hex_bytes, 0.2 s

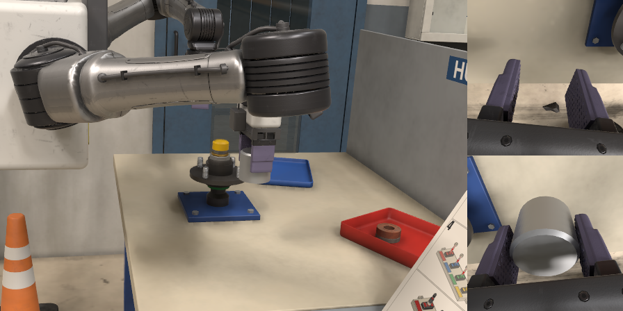R 57 307 1043, 0 100 0, 28 0 -96, 56. L -61 271 1377, 0 100 -1, 5 -1 -100, 48. Base. Camera 471, 2 28 96, 100 -6 0

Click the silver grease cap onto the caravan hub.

7E35DC7407FC8017A380F7B06CE7F48008008007D9800800800
